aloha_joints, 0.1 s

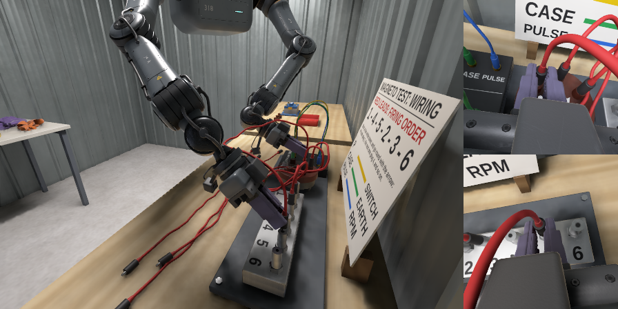R joints 43 27 -53 40 -30 3 38, 687 -260 124, 59 41 -69, 57 -82 0, 13. L joints 46 1 -109 65 -10 -96 139, 491 41 129, 74 50 -45, 56 -83 0, 13. Torso joints 693. Base. Camera 923 -513 396, -78 49 -39, 54 84 -2
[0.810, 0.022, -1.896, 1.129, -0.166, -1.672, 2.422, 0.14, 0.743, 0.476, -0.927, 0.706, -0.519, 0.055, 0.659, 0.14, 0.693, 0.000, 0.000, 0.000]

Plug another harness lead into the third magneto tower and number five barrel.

[0.804, 0.012, -1.907, 1.104, -0.160, -1.656, 2.426, 0.00, 0.750, 0.461, -0.934, 0.671, -0.520, 0.067, 0.651, 0.00, 0.693, 0.000, 0.000, 0.000]
